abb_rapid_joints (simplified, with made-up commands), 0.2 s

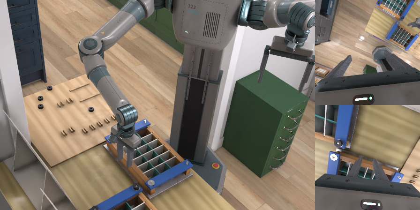R joints 73 26 -95 76 77 -75 79, 680 -163 966, 0 0 -100, -44 -90 0, 43. L joints 138 48 -120 92 -60 97 -142, 576 358 1454, 0 0 -100, 0 -100 0, 128. Torso joints 924. Base. Camera 1837 225 2320, -74 -17 -65, -28 96 7
T_ROB_R: MoveAbsJ [73.3,26.1,-94.9,76.4,77.4,-74.7,78.6], v10, fine, tool0;
T_ROB_R: g_MoveTo 43.0;
T_ROB_L: MoveAbsJ [138.0,47.9,-120.2,92.0,-59.5,96.9,-142.5], v10, fine, tool0;
T_ROB_L: g_MoveTo 128.0;
Set_torso [924.2];
Set_base [0.0,0.0,0.0];

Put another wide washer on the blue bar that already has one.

T_ROB_R: MoveAbsJ [72.9,37.7,-95.9,85.2,77.4,-72.8,76.1], v400, fine, tool0;
T_ROB_L: MoveAbsJ [138.1,47.9,-120.2,91.9,-59.6,96.9,-142.5], v10, fine, tool0;
